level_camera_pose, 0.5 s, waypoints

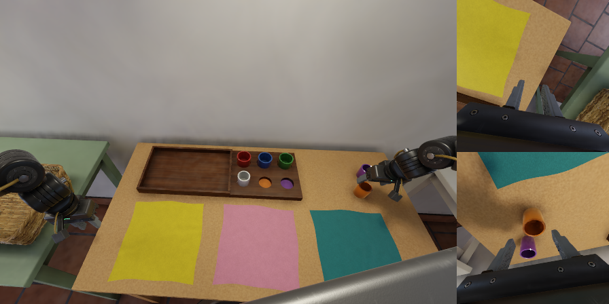R 541 678 423, 3 95 31, -99 0 10, 74. L -438 655 249, 0 100 0, -99 0 -12, 35. Base. Head -12 50. Camera 1546, 0 77 64, 100 0 0
R635669356503595531401500510074 L391664312500600500401500488035 B500500500 E500500

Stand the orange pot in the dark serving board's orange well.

R634680355503595531401500510067
